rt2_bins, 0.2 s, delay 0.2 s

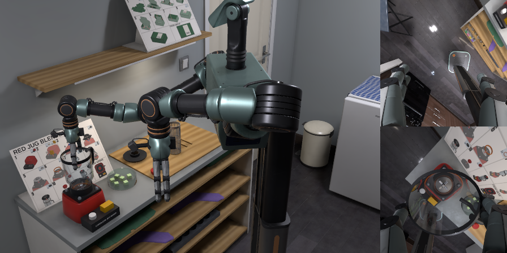R 665 -203 276, 1 0 -100, 9 -100 1, 115, tips 0 -66 146, 12 66 146, -12 66 146. L 313 328 505, 0 0 -100, 0 -100 0, 126, tips 0 75 145, 12 -74 147, -12 -74 147. Base. Camera 305 1266 1158, -7 -88 -46, -100 9 -2

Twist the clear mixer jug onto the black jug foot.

0 128 128 128 128 128 111 53 128 127 128 128 128 128 128 128 128 128 128 128 128 128 128 0 128 128 128 128 128 128 128 128 128 128 128 128
